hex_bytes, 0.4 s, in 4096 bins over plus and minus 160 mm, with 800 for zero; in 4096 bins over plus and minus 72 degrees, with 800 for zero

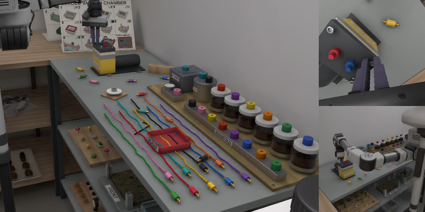R -277 541 1902, 0 100 0, -99 0 11, 9. Base. Camera 680, 2 41 91, 100 -5 0

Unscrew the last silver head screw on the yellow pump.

8008008007FD7FB2B8FFA800800800
